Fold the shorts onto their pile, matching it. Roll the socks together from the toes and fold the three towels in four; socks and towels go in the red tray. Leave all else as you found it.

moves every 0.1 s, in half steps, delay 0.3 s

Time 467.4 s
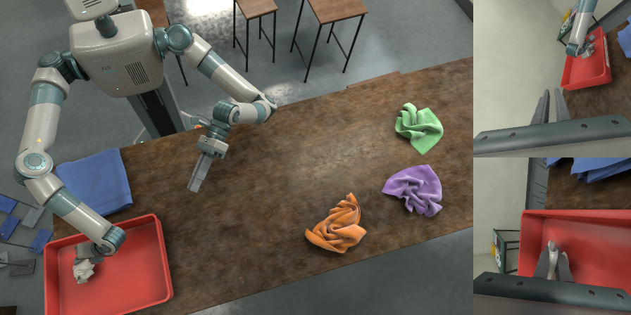C566 R338801275428566479563575518014e328720340 L455731323459533415449569551014e514772427

R497504501510500468500
R497504501512500464500
R497504503510500463500
R497502501510500463500
R499500502509498465500
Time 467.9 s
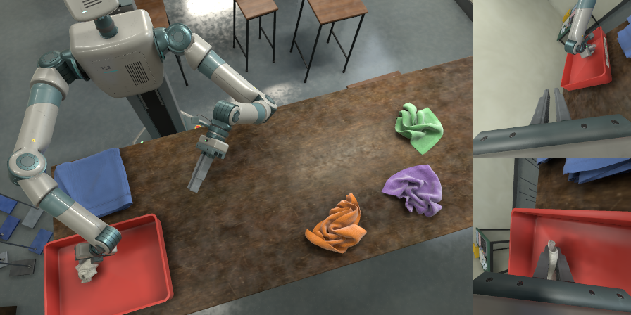C566 R341804276437575482572566521014e323719340 L455731323459533415449569551014e514772427

R499500502510498463500
R499500502510500463500
R499500504510500463500
R497502501512500464500
R495502502513500462500
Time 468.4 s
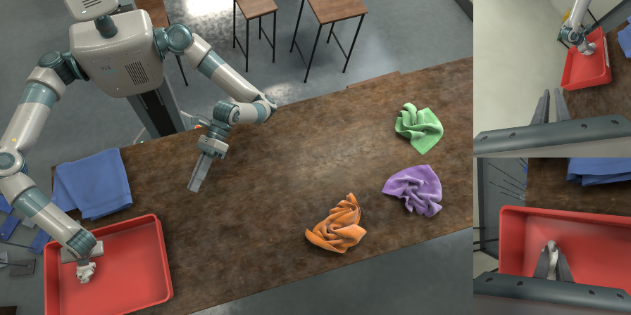C566 R341805276463592489588539526014e308717340 L455731323459533415449569551014e514772427

R494502500511500459500
R491500501511500459500
R491500501511500459500
R491498501511500459500
R493500502511500459500
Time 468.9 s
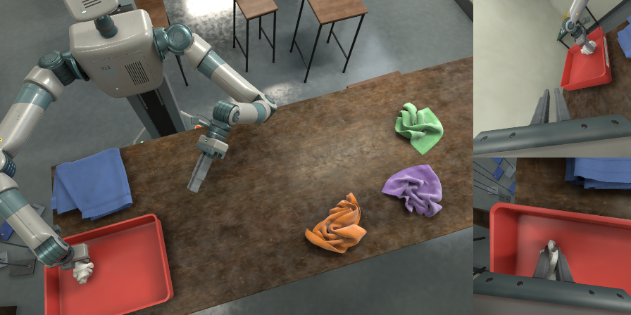C566 R340805275491600498596510528014e294720342 L455731323459533415449569551014e514772427

R494496500511500459500
R492496499511500459500
R492494499509500461500
R494496500506500472500
hold
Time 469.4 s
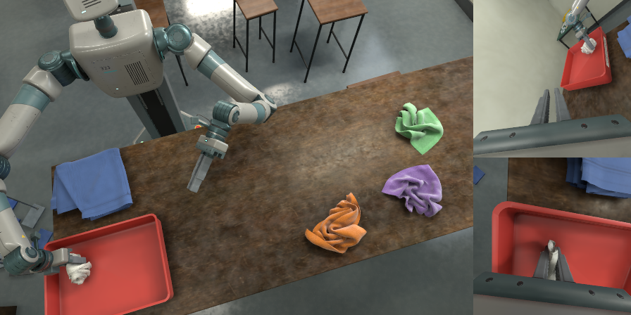C566 R338805275522597507594477527014e283727345 L454731323459533415449569551014e514772427

hold
R502498505
hold
hold
hold
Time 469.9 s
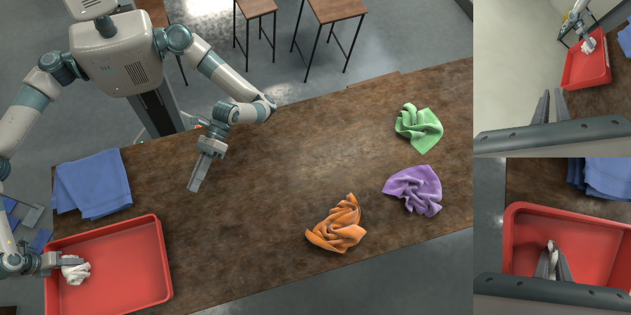C566 R337805274536593511589462526014e280732346 L454731323459533415449569551014e514772427

hold
R502498505
hold
R502498505
hold
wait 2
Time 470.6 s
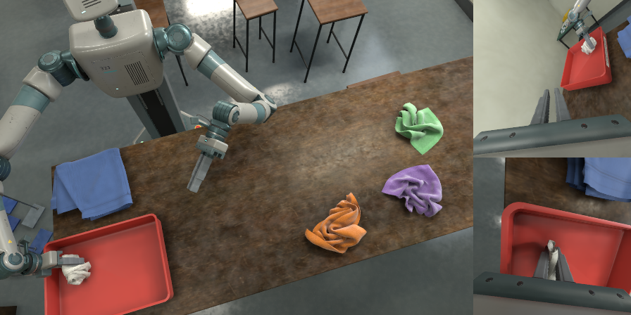C566 R337805275536593511589463526014e279732346 L454731323459533415449569551014e514772427

hold
hold
R501496503500500500505
hold
R501496503500500500510
R499498504501500498503
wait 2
R499496502500500500508
hold
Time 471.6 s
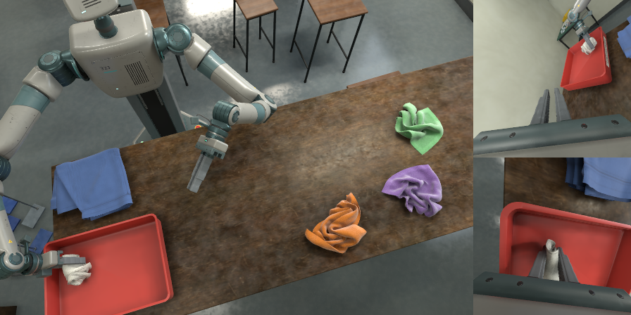C566 R338805275536593511589463526024e279732346 L454731323459533415449569551014e514772427

hold
hold
hold
hold
hold
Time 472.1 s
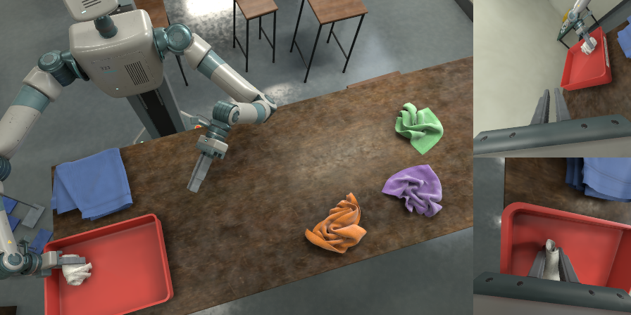C566 R338805275536593511589462526026e280732346 L454731323459533415449569551014e514772427

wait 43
R499498504498500499509
R499496504
R497496503500500500508
R499494504
R498494506
R495490509499500502500
R491488513499500504504
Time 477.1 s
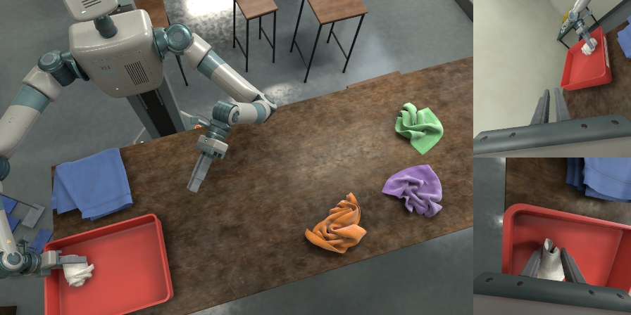C566 R337805275536593511589462526044e279732346 L454731323459533415449569551014e514772427

R490486515498500506500e490482505
R489486517
R490484515499500504500
R489486517499500504503
R492486516499500504500
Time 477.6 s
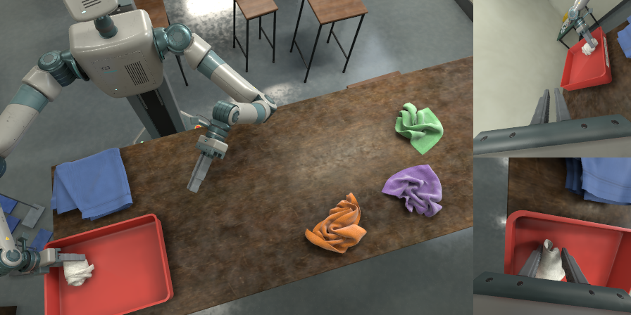C566 R336803277534594510590465526048e276730347 L454731323459533415449569551014e514772427

R489486517499500504500
R489486517499500504500
R490482515498500506500
R491472512499500508500
R490460509498500510503
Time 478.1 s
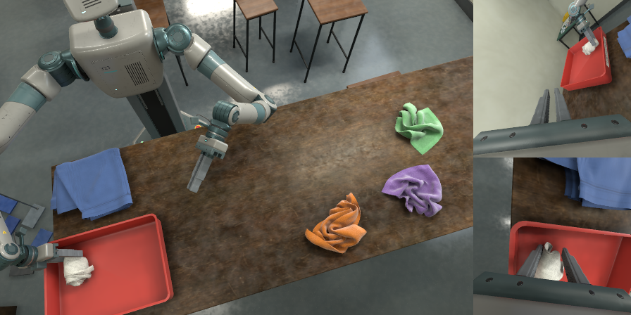C566 R333800280531595509591467526051e272726349 L454731323459533415449569551014e514772426

R489454506498500510500
R489452506498500510503
R489454506498500510500
R489454506496500511500
R491454507496500511500
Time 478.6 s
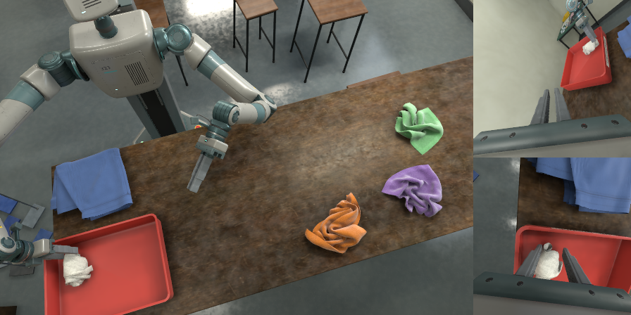C566 R331793282525596507593474527055e270722350 L454731323459533415449569551014e514772426

R495452507496502511500
R506456502496512511500
R518460498494520510500
R525464497494526510500
R527464496494528510500e531466493
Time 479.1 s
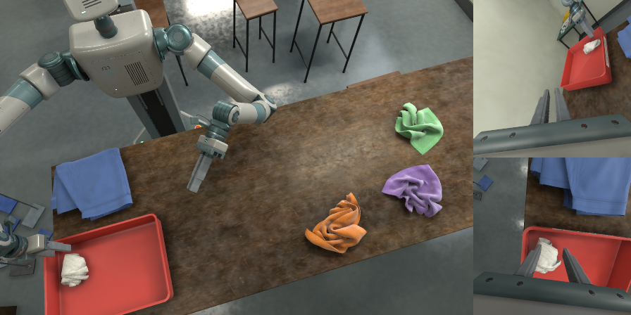C566 R329783283517598504595482526055e269716351 L454731323459533415449569551014e514772426

R529464498493528512500
R527462496491528512500
R527462497491528512500
R523466496492524510500
R513478499495516507500
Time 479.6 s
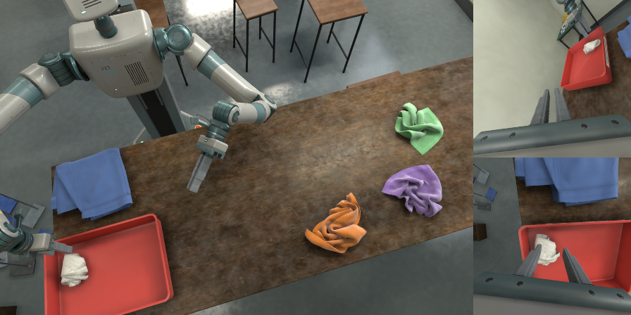C566 R334775281508600497599492507055e274708350 L454731323459533415449569551014e514772426

hold
hold
R499498502
hold
hold
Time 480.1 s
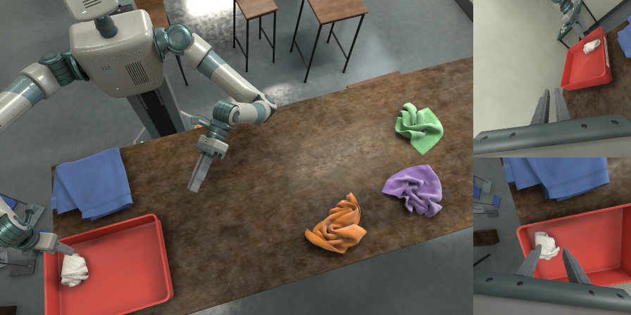C566 R338770281502600492600498493055e279703349 L455731323459533415449569551014e514772426

hold
R510496506500500500503 L505502508497506486500
R522492509498498499500 L509506514494512472503
R530490512 L514508518491516462500
R532488512497498501500 L516508519490518460500
R531490514 L516506519490518460500
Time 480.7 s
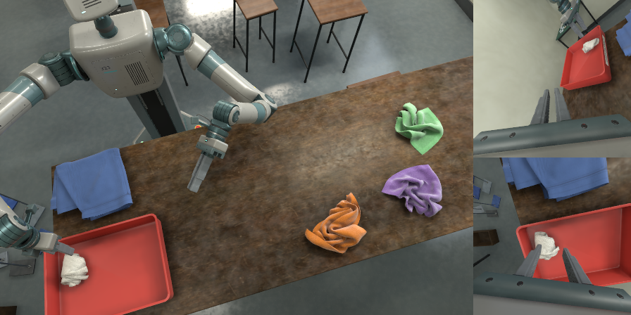C566 R339770281502600492600497493058e279703349 L455732323459534415453572552014e514772427

R532490512 L516506519492518460503
R532490512497498501500 L516508519492518458500
R532488512497498501503 L514508518492518458500
R532488512 L516508519490518460500
R529490513 L514508518492518460504
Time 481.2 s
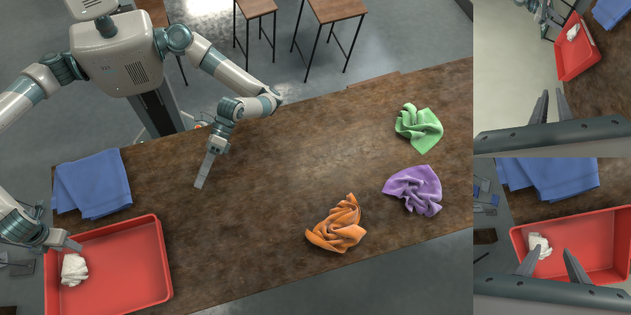C566 R346768283502600490600498495058e283702348 L459734327459541418485585550020e520766431

R529490513497498501500 L516508519492518460500
R530490512 L517508517492518460500
R532490512 L516508519490518460500
R532490512 L516508519490518460503
R532490512498498499503 L516506519490518460500
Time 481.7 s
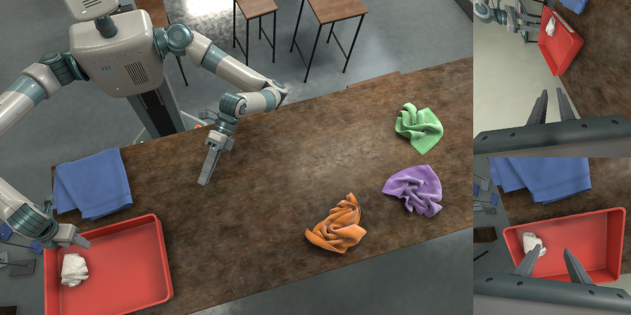C566 R354766285501599489600499496061e286700348 L462736331462548421520588544024e524761435

R530490512497498501500 L517508517492518458500
R529490513497498501500 L517506517492518458500
R529490513e529488496 L515506517492518460504
R530490512497498501500 L517508517492518460500
R530490512 L517508517492518460500
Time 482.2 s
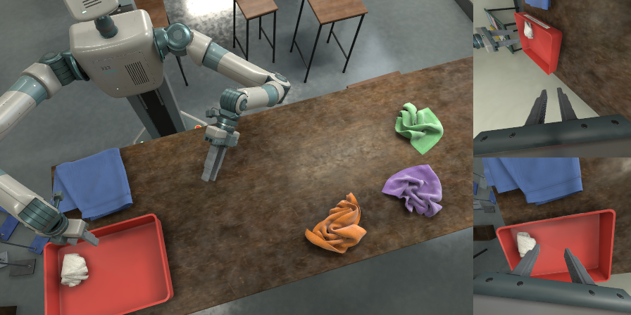C566 R361764288500599487600499497064e291698347 L467738334467554422552579533027e527756439

R530492512497498501503 L516508513493520463500
R531496510498498499500 L516510508497524464504
R531498508498498499500 L516512504500526468500
R531498508 L516512504501526468500
R529498507498498499500 L515512506501526468500
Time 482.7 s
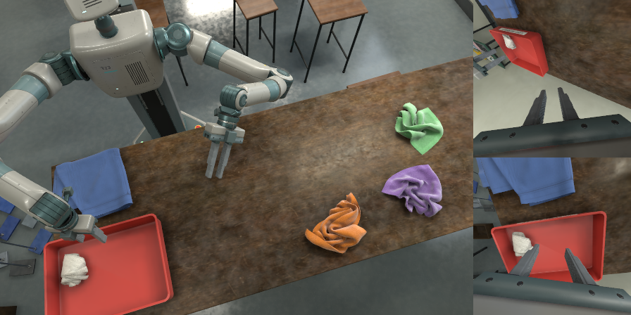C566 R368762290499599486600500499067e296696346 L471740337473558423578560518035e530753443

R531498510 L515512506502526467504
R529498509496498499503 L515512506502526467500
R529498509 L516510504501524470500
R519498507 L509506504502518479500
hold
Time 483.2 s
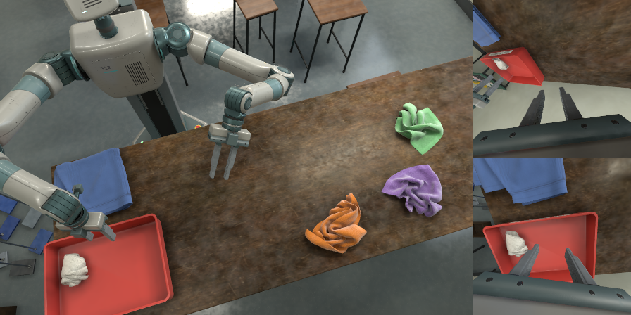C566 R375763291500599485600500500067e301695346 L474744338473565429591540503039e530749443

R499498502
hold
hold
hold
hold
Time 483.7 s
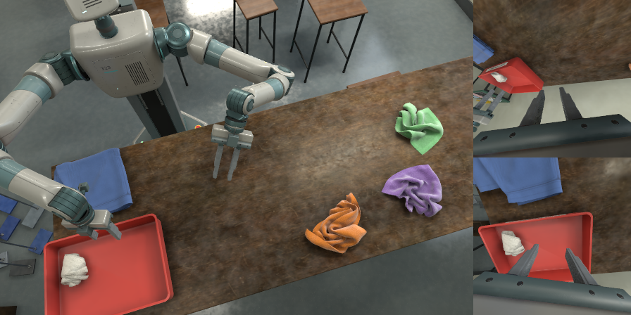C566 R379762292500599484600500500070e304695345 L477745338475570433596527492039e531747442

hold
hold
R496498500
R494498500 L495498502
hold
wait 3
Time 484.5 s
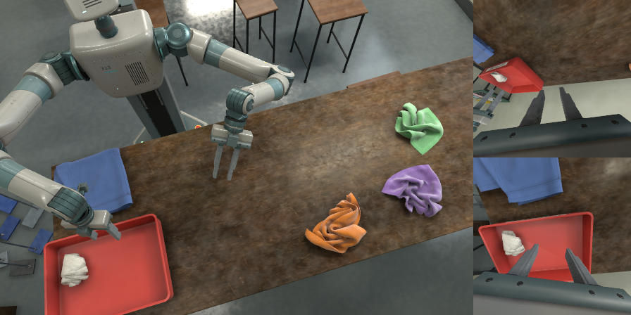C566 R379762292500599484600500500070e304695345 L477745338475570433596527492039e530747442

R509498504 L506502502500508489500
R521498506497498501500 L511508504500518477504
R531498510 L518510505501524470500
R531498510497498501503 L519512505501526468504
R531498510498498499500 L518510505500526468500
R529498507496498499500 L518512505500526466500
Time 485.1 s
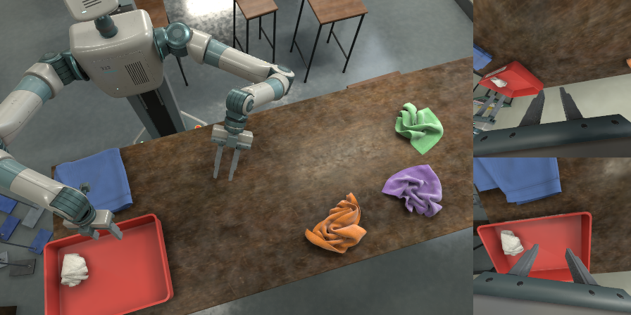C566 R381762292500599483600500501070e305695345 L478746339476572435597519486043e531747442

R529500507 L516510504502526467500
R531500508 L518510505502526467504
R531498510498498499500 L518510505501526468500
R531498510498498499503 L518512503501526468500
R531498510 L518512503501526468500
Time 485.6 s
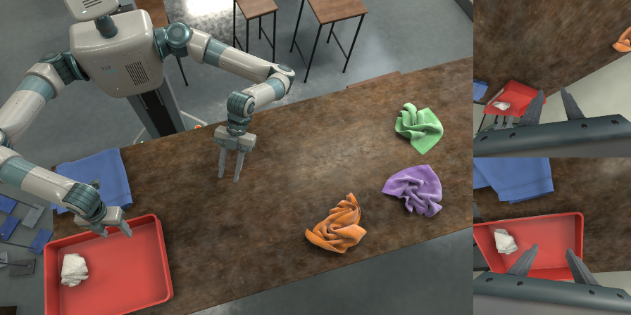C566 R388763294500598481600500502073e311695345 L482749339483578440594494466048e531744441

R529498507498498499500e534496500 L518510505501528468503
R532498506496498499500 L516508502503530471500
R536498507496498500500 L516508502506530474500
R538498508497498501500 L515508501507532477500
R540498507498496499503 L515508501509532478503
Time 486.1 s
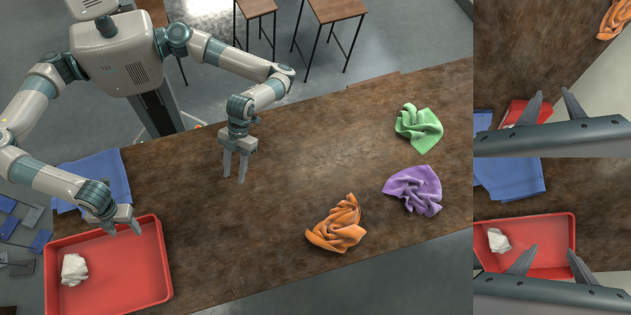C566 R396763295501598480600500504076e317695345 L487752340490582443580473447051e531742440

R538498506498496499500 L515508499509532478500
R538498506 L513508499509532478500
R538498506498498499500 L513508499509532478500
R538498506496498499500 L515508501509534478500
R538498506496496499500 L517506500507534477500
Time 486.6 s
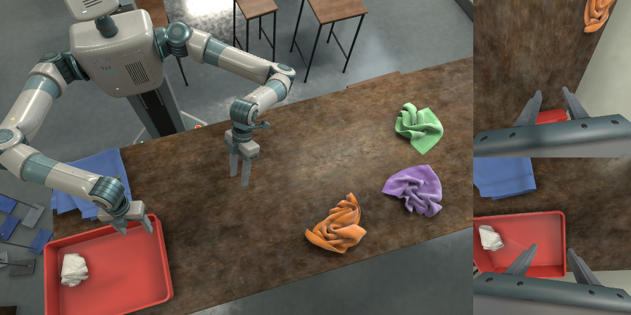C566 R405763296501598478600500506079e325694345 L491755339492587451558464427054e530740438

R539498509498496499504 L517506500507532477504
R538498506498498499500 L515508499507532477500
R538498506498498499500 L515508499509532478504
R538498506496498499500 L517508500509532478500
R540498507496496499500 L515506499509532478500
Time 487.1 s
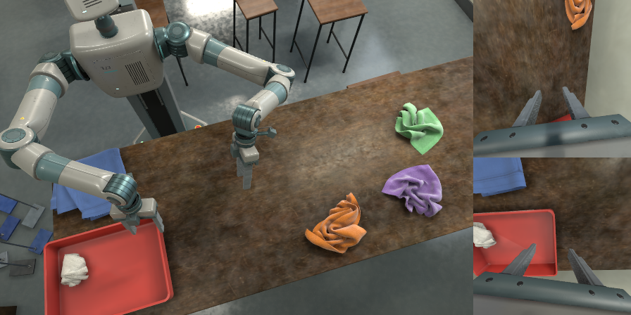C566 R415763297502597477600500508083e333695346 L495757339495591458531461413058e529737435

R538496506 L517506500509532478500
R536496505498498499503 L515506499508532479500
R524498505498498499500 L511504500506522485500
hold
hold
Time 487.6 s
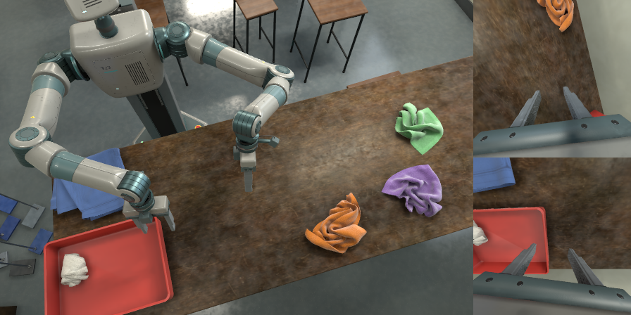C566 R424763298503597475600500510083e342695347 L500759338501594465501465406059e528735432

L495496502
hold
hold
hold
B500502500
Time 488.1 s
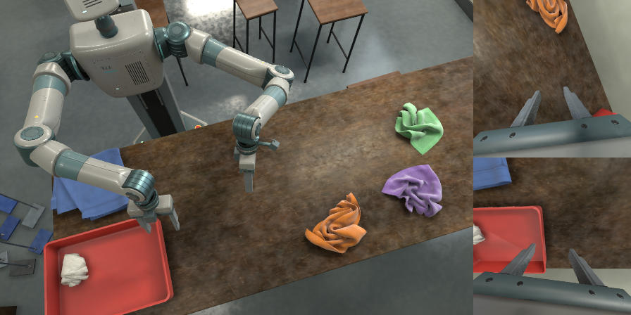C566 R427763299503597474599500511086e345696348 L501760338504594467492467406059e527734431

B500508500
B501516500
B501524500
R505498504 B501532500
B502540500
B502546500
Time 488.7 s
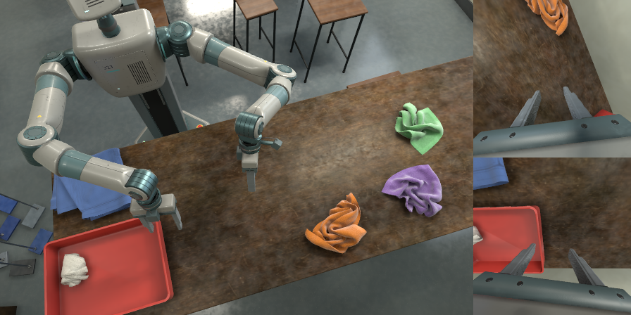C566 R430762300503597474599499511086e348696349 L504760339504594467492467406059e531734432

B502552500
B503557500
B503561500
B503563500
B503565500
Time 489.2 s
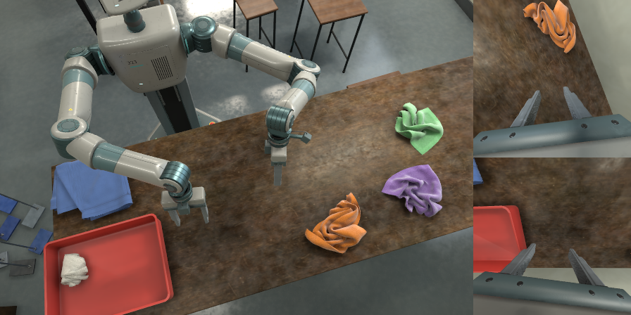C566 R454763305503597474599500511086e370696354 L529760345504594467492467406059e552734438

B503566501
B502566501
B502564500
B503562500
B503559500
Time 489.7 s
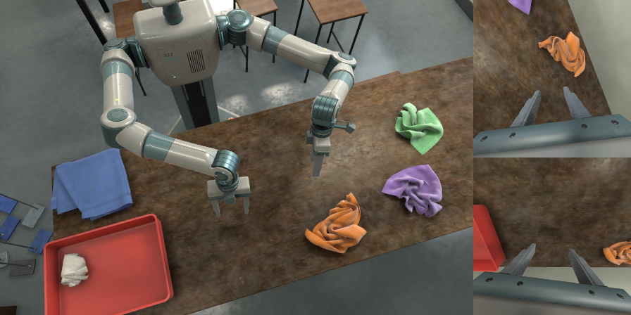C566 R489763314503597474599500511086e404696362 L563760353504594467493467406059e586734446

B503554500
B502549500
B502543501
B501536500
B501528500
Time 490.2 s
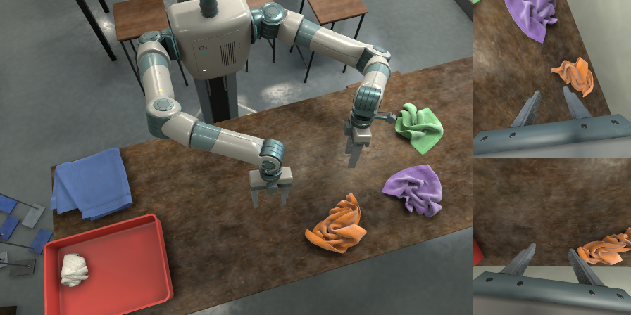C566 R520763321503597474599500511086e436696370 L595760361503594467493467406059e618734453

B501520500
B501511500
hold
hold
hold
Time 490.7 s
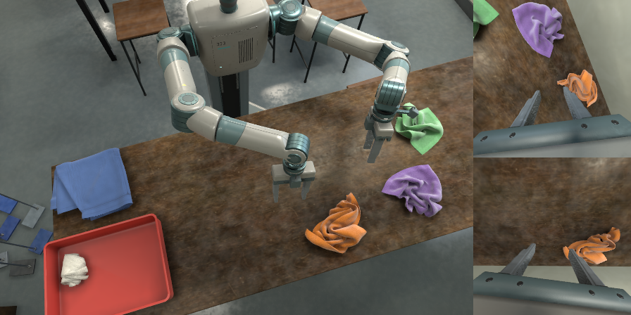C566 R536762325503597474599500511086e453696374 L610760365503594466493467406059e636734458

hold
hold
hold
hold
hold
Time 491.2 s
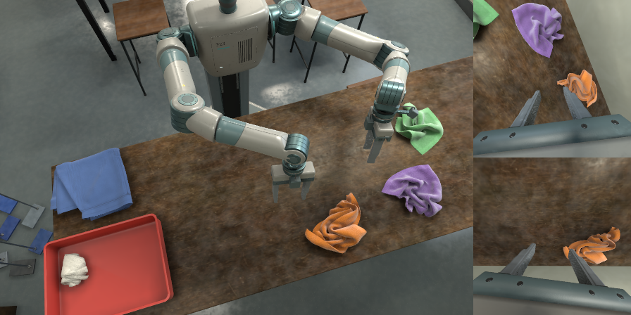C566 R536762325503597474599500511086e454696374 L610760365504594467492467406059e636734458

R477494510509510493497 L493506497500508494500
R460490521517518485500 L492516493501518487500
R447486527522524481500 L489524489502524484500
R442486527525526480500 L487526489502524484500
R445486526525526480500 L489526489500524483500
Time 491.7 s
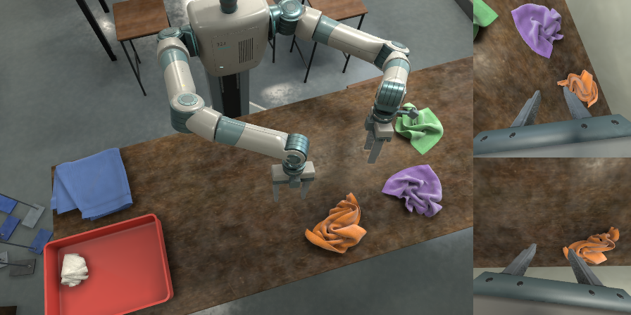C566 R534762326504597477600497507083e453696374 L610761365504594466489467406059e636734458

R447486527524526482497 L492526488500524483500
R449484527524526482500 L492524488500524483500
R447484527525526480500 L490524487502524484500
R446484524525526480500 L490524487500524483500
R444484523525526480497 L487524489500524483500
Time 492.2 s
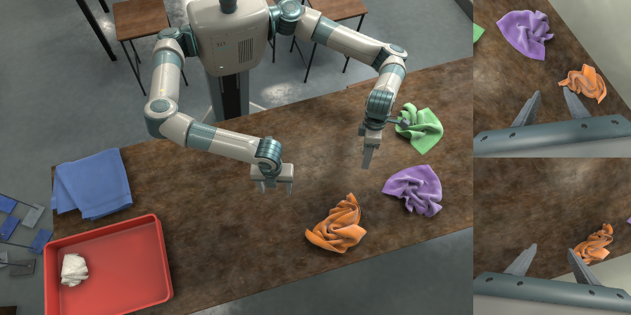C566 R523759331516598493597483486080e435697371 L608767361510594466468471410059e635736456

R446482524527526480500 L489524489500524483500
R448484525527526480500 L489524489502524484500
R448484525524526482500 L492526488502524484500
R448484525524526482497 L490526487500524483497
R448482525525526480500 L490526487500524483497
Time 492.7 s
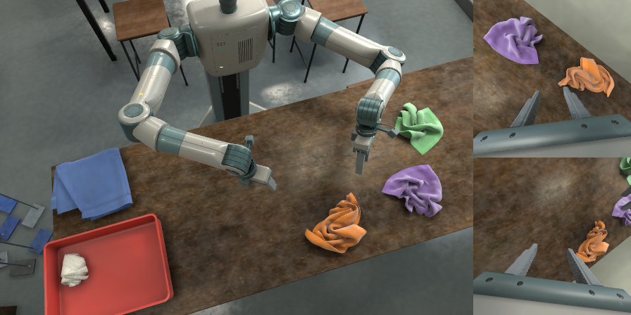C566 R511756337532595507588473462077e415700370 L606773358516592464448477418059e634738454

R448480525525526480500e421522517 L490524487500524483500
R448482523525526480500 L490524487502524484500
R448482523524526482500 L490524487500524483500
R449482521524526482500 L490524487500524483500
R447480520525524480496 L492524488500524483500
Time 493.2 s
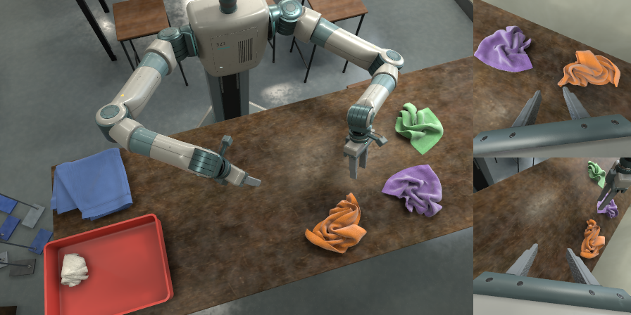C566 R499752342548586516574470439074e395706372 L605780355521590462431486429056e633740452

R449480521525524480500 L490524487502524484500
R448482523525524480500 L492526488502524484500
R450484524524522482500 L492528486498524489500
R451486526522518481500 L496532483493522491500
R455488528522514481500 L498534484491520495500
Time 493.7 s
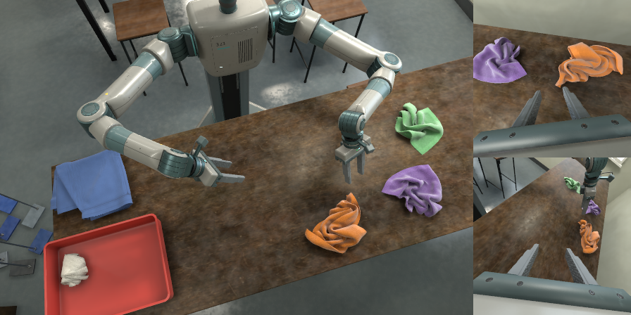C566 R488749346564574520555474421070e377712379 L603786352525588459417497444056e632742450

R455488528524514482500 L498536482491520496497
R455488528524512482500 L498534482491520496497
R456490526524512483500 L498536482493520497500
R464494522521510485500e459522534 L501534481494514498500
R471496519519508484500e468518528 L503534480
